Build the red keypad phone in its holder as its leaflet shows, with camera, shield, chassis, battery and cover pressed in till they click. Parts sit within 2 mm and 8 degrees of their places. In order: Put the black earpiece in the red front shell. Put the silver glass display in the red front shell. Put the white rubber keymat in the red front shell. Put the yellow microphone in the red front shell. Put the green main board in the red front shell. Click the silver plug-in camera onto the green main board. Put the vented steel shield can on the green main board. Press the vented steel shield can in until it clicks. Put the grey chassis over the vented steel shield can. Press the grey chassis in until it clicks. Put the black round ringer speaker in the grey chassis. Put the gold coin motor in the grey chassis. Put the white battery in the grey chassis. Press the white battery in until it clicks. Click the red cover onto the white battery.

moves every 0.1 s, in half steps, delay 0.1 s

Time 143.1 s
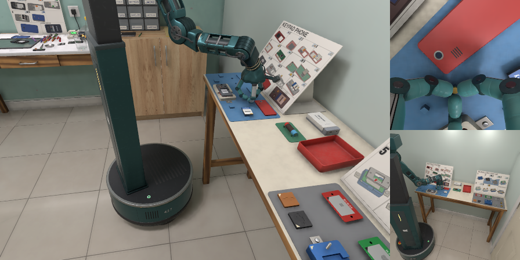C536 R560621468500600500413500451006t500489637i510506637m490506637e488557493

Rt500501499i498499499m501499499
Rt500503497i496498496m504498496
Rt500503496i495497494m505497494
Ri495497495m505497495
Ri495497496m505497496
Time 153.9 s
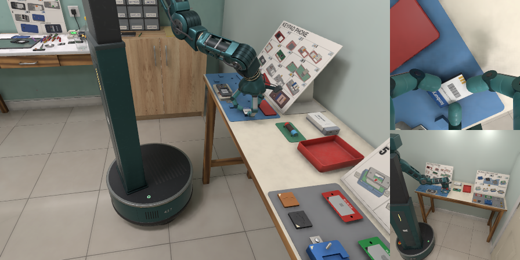C536 R553620443500600500419500442037t500471637i522512636m477513637e492549477

R482460539
R469470563500496500500
R462486581t500504498i496498498m506496497
R458498592500496502500m506496496
R458500594502496502500m506496496
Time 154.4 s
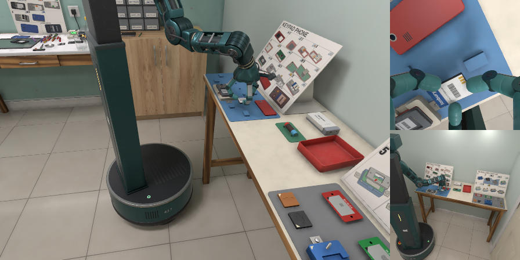C536 R548613455501600500420500440037t500471637i522512636m477513637e484557488

R458502594502496500500m506496496
R457502590502496500500m506496496
R463508575500496502500
R474512555500496502500
R488514528
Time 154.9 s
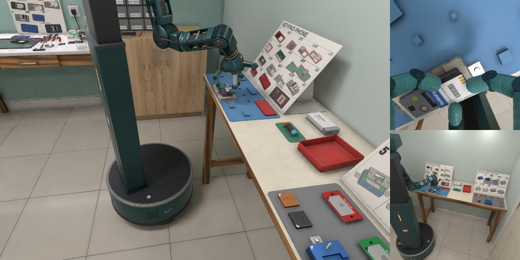C536 R537613478500600500422500437037t500471637i521512636m477513637e470565503

R497512509
R500508500502500500500
R500504500
hold
Rm506495497
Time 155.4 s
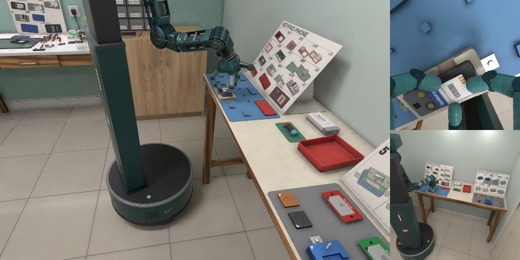C536 R536616481500600501423500436037t500471637i521512636m477513637e467566505

Rm506495497
Rm506495496
Rm506495496
Rm506495496
Rm506495496
Rm506495496
Rm506495496
R498502500m506495496
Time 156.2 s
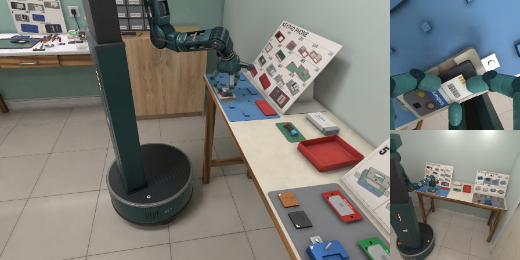C536 R536616481500600501423500436037t500471637i521512636m477513637e467566505

R496504503m506495496
R496504503t500505497m506495496
Rm506495496
Rm506495496
Rt500504498m506495496
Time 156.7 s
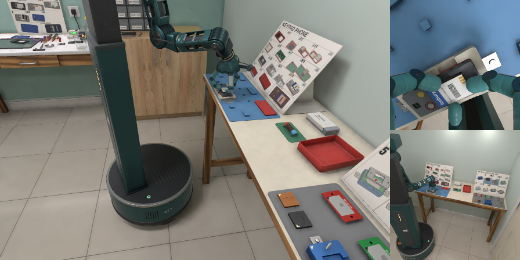C536 R535616482500600501423500436037t500471637i521512636m477513637e466566505

Rm506495496
Rm506495496
Rt500505498m506494496
Ri497498499m506494496
Rm506494496
Rm506494496
Rm506494496
R500502500i497498498m506494496
R500504500m505494496
R500506500m505494496
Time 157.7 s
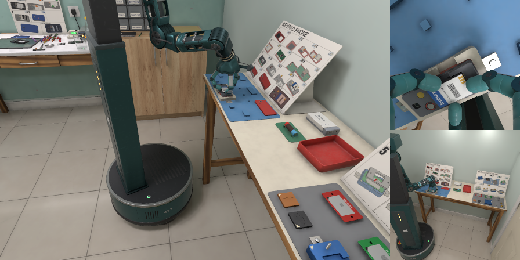C536 R535616482500600501423500436037t500471637i521512637m477513637e466566505

Rm505494496
R500504500m506494496
Rt500505497m506494496
Rm505494496
Rm505494496
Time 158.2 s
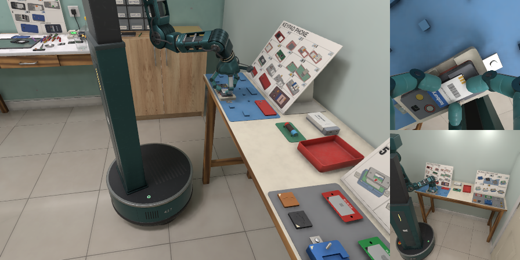C536 R535617482500600501423500436037t500471637i521512636m477513637e466566505

Rt500503498i498499499m504495497
Rt500501500i499500500m501498499
Rt500499500i501500500m499500500
Rt500498500i501501500m499501500
Rt500497500i502501500m498501500
Rt500497500i503502500m497502500
Rt500497500i504502500m497502500
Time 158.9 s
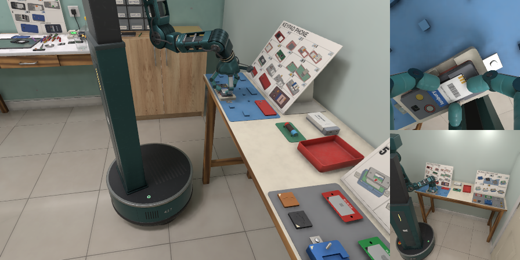C536 R535617482500600501423500436040t500469637i522513636m476514637e466566505

hold
Rt500498500m498501500
R500496500t500499500
R500492500m498501500
Rt500501500i501501500
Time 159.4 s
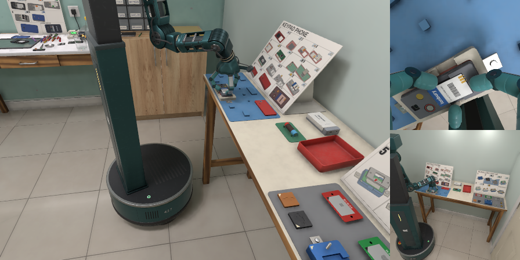C536 R535617482500600501423500436046t500467636i526515636m473515637e466566505

Rt500502500m499500500
Rm501500500
hold
Rt500502500i498499500m503499500
R500500502t500507500i493496500m507496500
R499500504t500511500i490494500m510494500
R499500506t500502500i499499500m501499500
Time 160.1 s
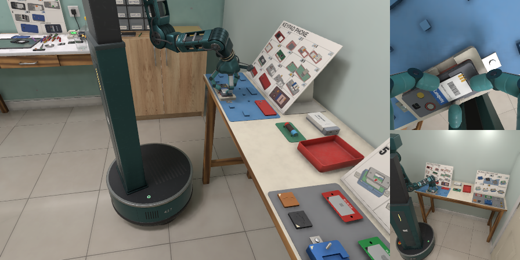C536 R536616482500600501423500436041t500471636i525514636m475514637e467566505

Rt500506497i493496495m508495495
R501500504t500499500i498499500m502499500
R499500504t500502501i497498501m503498501
R499500506t500502501
Rt500506497i493496496m508496495
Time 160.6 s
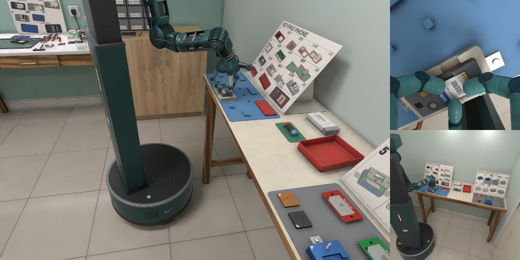C536 R535616483500600501423500436026t500477636i517510636m483510636e466566506

R500504502t500514491i482490486m519489485
R500508500t500501500i498499499m502499499
R500510500t500497504i506504505m493504505
R500508500
R500508500
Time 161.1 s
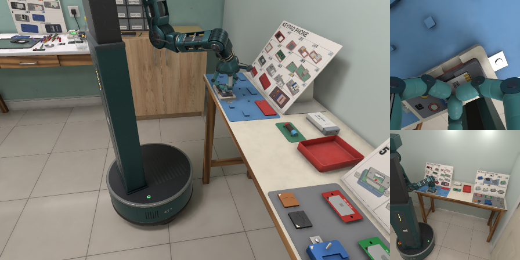C536 R535618483500600501423500436011t500483634i511506633m489506633e466566506

R498512500t500497502
Rt500496502i504502502m497502502
Ri504502503m497502503
R500504500t500496503i505503503m496502503
R500498502t500496504i505503504m496502504
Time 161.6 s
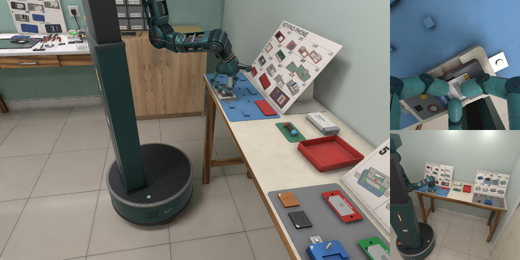C536 R535618483501600501423501436018t500482635i514508634m485509634e466566506

R500498502i505503504m496503504
hold
R498502500t500498502
Rt500498501
Rt500496501i504502501m496503501
R498498500t500489500i509505500m490506500
R500490500t500482500i515509500m484509500
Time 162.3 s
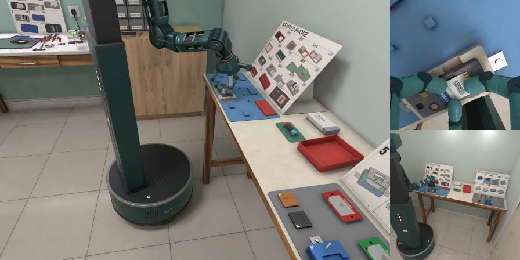C536 R535617483500600501423501436026t500479638i519511638m482510638e466566506

R509470493500510500500t500482505i518510507m483510507
R522454484498518500500t500487512i514508514m486508514
R541456467498524500500t500490513i510506513m490506513
R558470455500524500500
R570484445500524500500t500498503
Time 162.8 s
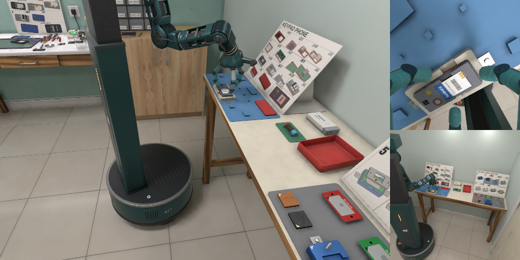C536 R538611481500600500418500443072t500457646i539522648m461522648e469565504

R574494440500524500500
R576498440500524500500t500499500
R574500440500526498500
R574500442500526498500
R570502445498524498500
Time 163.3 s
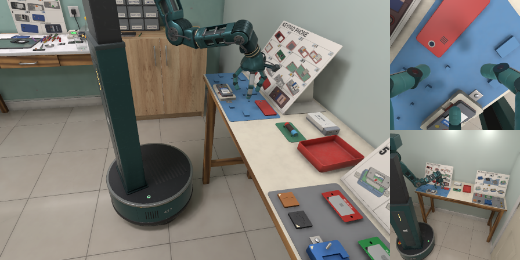C536 R558608465500600501407500464079t500453652i542524652m459524652e486558493

R559508452498524498500
R543516467498522498500
R522512482500514498500
R507504495
hold
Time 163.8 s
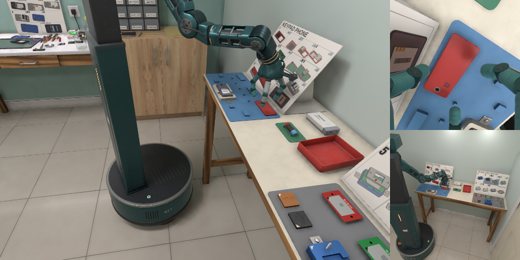C536 R571610455500600501401500483079t500453652i542524652m459524652e498549486

hold
hold
hold
R502518500
R502534502
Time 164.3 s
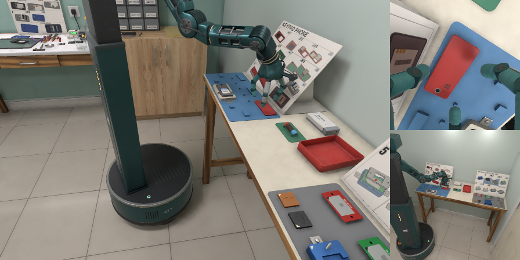C536 R571610454500600500401501483079t500453652i542524652m459524652e498549486

R500536502
R500526500498500500500
R500514500
hold
hold
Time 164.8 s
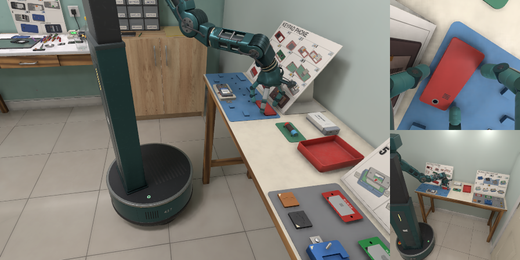C536 R572617454500600500401500483079t500453652i542524652m459524652e499549486

hold
Rt500507501i496497501m504498501
Rt500504503i497498502m503498502
Rt500504503i497498502m503498502
Rt500506501i497498501m503498501
Rt500509500i495497501m505497501
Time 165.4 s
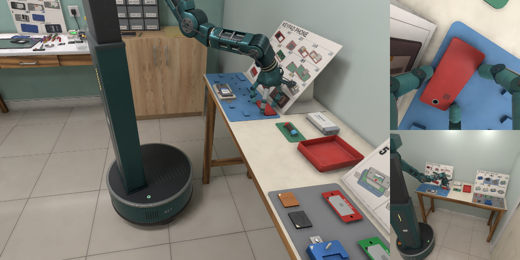C536 R572617455500600500401500483072t500457654i539523654m461523654e499549486

Rt500510500i495497501m505497501
Rt500510499i495497500
Rt500511498i494497500m505497500
Rt500512498i494496500m506497500
Rt500511498i495497500m505497500
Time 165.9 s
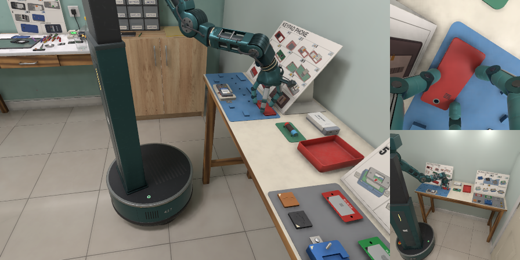C536 R572616454500600500401500483058t500469655i535520655m465520655e499549486

Rt500511497
Ri496497499m504497499
R500504500
R500496500
R496484503
R487464510
R473452520
R452460540
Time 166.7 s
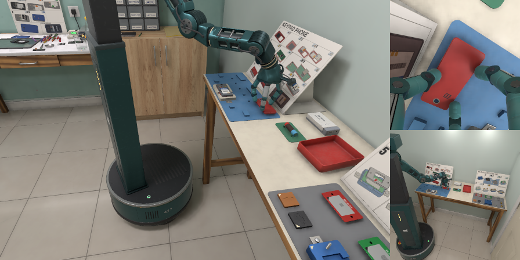C536 R571614455500600500401500483057t500469655i535520656m465520656e497550487

R432478555
R421494565
R419500565
R419502567
R421502565502500502500
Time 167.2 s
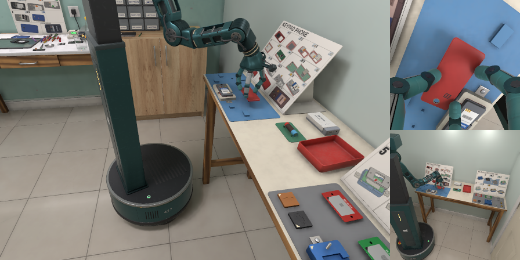C536 R554607468501600499401501483057t500469655i535520656m465520656e480561498

R421502565
R423502563
R433506553
R452512540
R475514520
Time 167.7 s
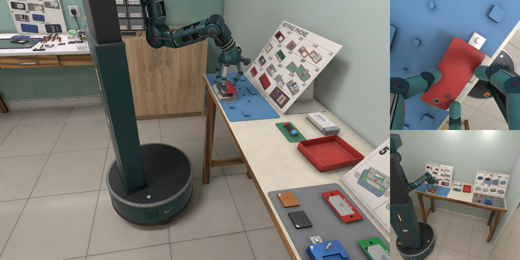C536 R536608483501600500401501483057t500469655i535520656m465520656e460567510

R491514505
hold
R500504500
hold
hold
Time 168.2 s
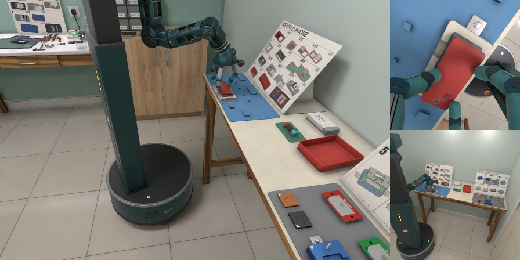C536 R532610487500600500401500483057t500469655i535520656m465520656e456567512

hold
hold
R502500500500498500500
R504500497500496500500
R504502497500500500500
R506504497500504498500
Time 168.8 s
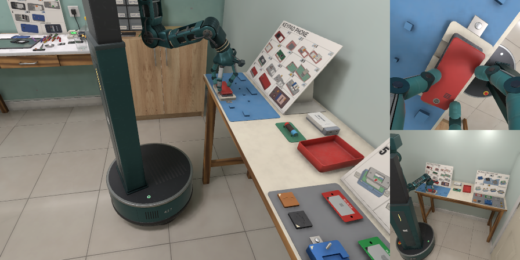C536 R532610487500600500402500482057t500469655i535520656m465520656e457567512

R504504497
hold
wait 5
R498498500
R496496501
hold
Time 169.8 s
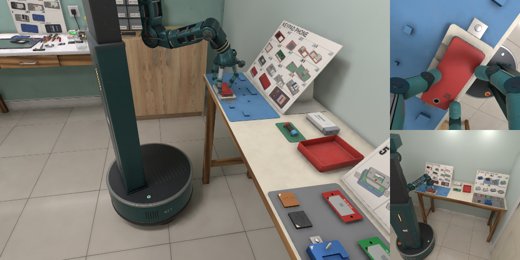C536 R532611486501600500401501484057t500469655i535520656m465520656e457567512

R500498500
R502502500
R504504499
hold
hold
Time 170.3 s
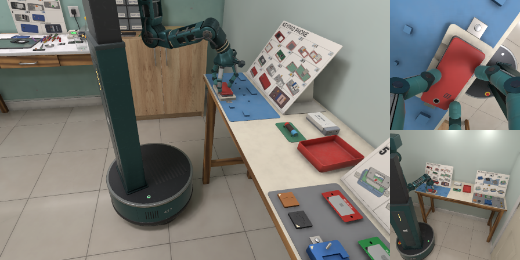C536 R532611486501600500401501484057t500469655i535520656m465520656e457567512

hold
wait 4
R500504500
R500506500
R500508500
R500508500
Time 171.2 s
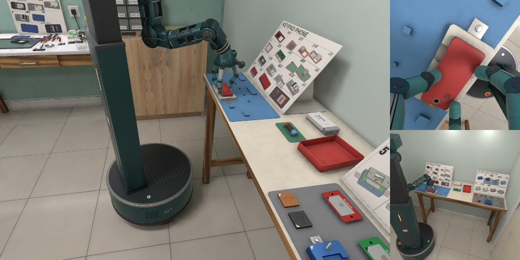C536 R533612486501600500401501484057t500469655i535520656m465520656e457567512

R500508500
R500510500
R500514500
R500516500
R500518500500500502500
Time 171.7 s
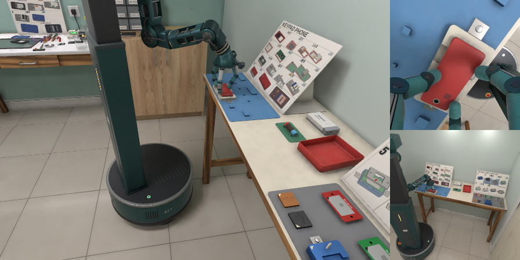C536 R533613486502600500401502484058t500469655i535520655m465520655e457567512

R500522500
R500524502m504498499
R500526502t500508498m504498500
R500526500
R500524500
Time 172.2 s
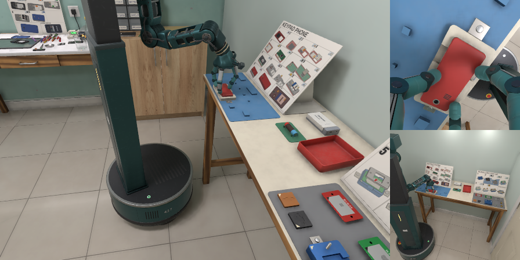C536 R533613486502600500401502484058t500469654i535520655m465520655e456567512

R500518500i497498500
R500510500m503498500
R500504500
R500498500
hold
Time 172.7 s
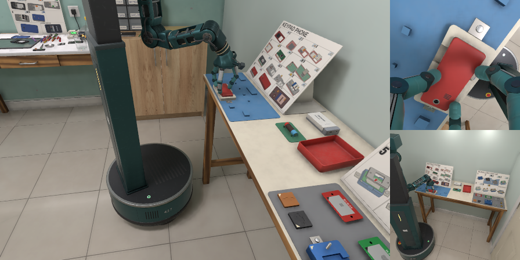C536 R533613486501600500401501484058t500469654i535520655m465520655e456567512

hold
hold
Rt500492500i506503500m494503500
Rt500493499i507504500m493504500
Rt500494499
R500500500t500493499i503502500m497502500
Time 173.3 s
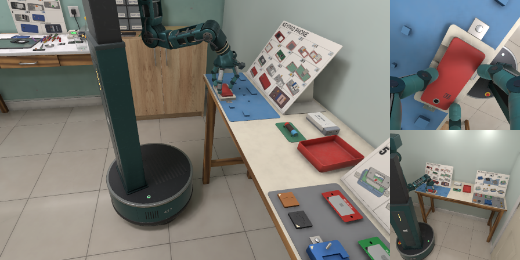C536 R533613486501600500401501484069t500463654i539523656m460523656e457567512

Rt500492500i500500499m500500499
Rt500492500i501500499m499500499
Rt500494499
Rt500497499i501501499m499501499
Rt500499499
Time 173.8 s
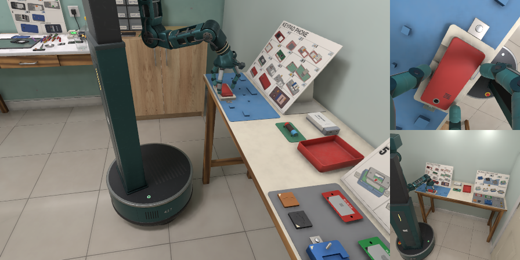C536 R533613486501600500401501484078t500454653i541524655m459524655e457567512

Ri500500499m500500499
Ri499500499m501500499
Rm501499499
R500496500i499499499m501499499
R500482500
R500464500
R494444499
R488430498
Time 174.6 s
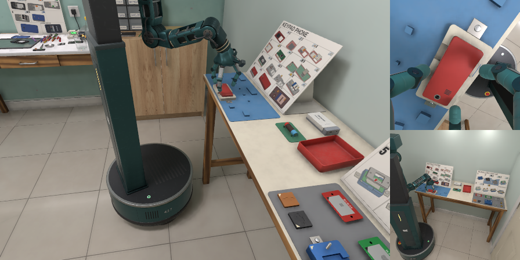C536 R532609486501600500401501484076t500453652i540523653m460523653e457567512

R477424495
R469426495
R465438493
R467454495
R479476497
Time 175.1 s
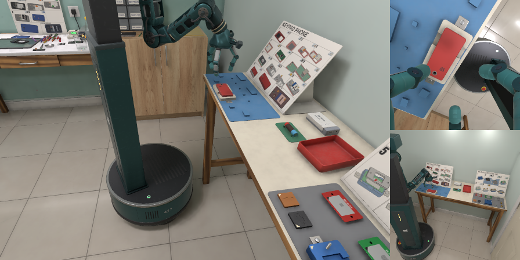C536 R526591485501600500401501484076t500453652i540523653m460523653e459567511

hold
hold
hold
R500500500
hold
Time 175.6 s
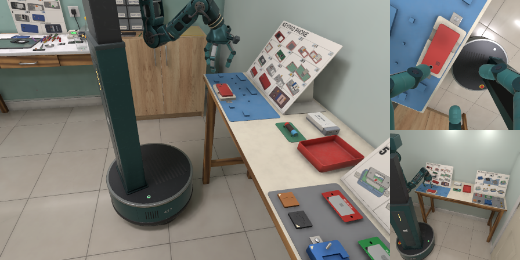C536 R524588485501600500401501484076t500453652i540523653m460523653e459567510

hold
hold
hold
hold
hold
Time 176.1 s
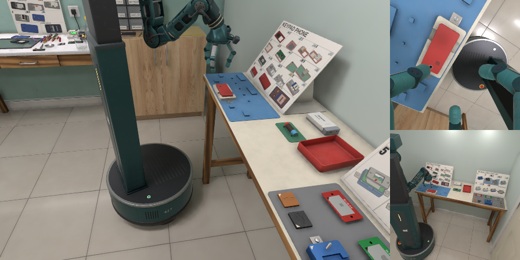C536 R524588485501600500401501484076t500453652i540523653m460523653e459567510

hold
hold
hold
hold
hold
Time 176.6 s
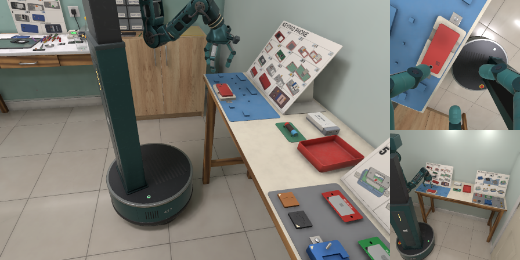C536 R524588485501600500401501484076t500453652i540523653m460523653e459567510

done
